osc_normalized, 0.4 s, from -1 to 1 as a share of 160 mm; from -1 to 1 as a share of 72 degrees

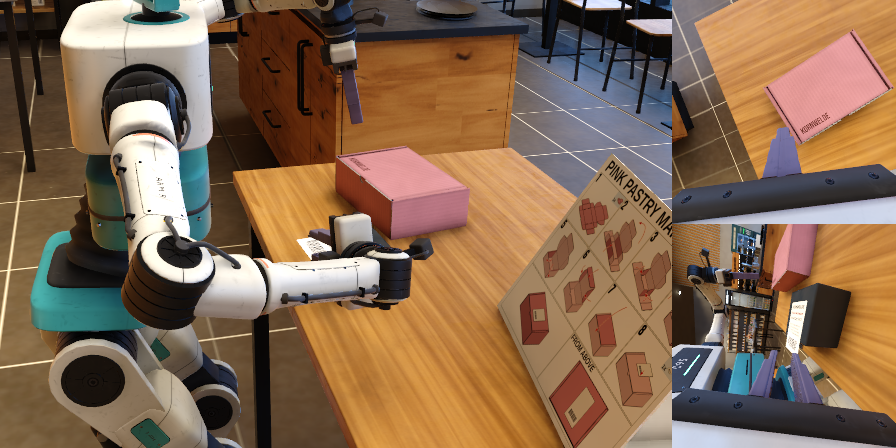R 299 -187 911, -19 94 -29, 6 -28 -96, 26. L 451 295 957, 21 0 -98, -17 -99 -4, 0. Base. Camera 111 -1368 1511, 16 89 -43, 99 -17 1

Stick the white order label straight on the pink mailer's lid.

[-0.004, 0.071, -0.181, 0.144, 0.031, 0.001, 0.60, 0.000, 0.000, 0.000, 0.000, 0.000, 0.000, 1.00, 0.000, 0.000, 0.000]
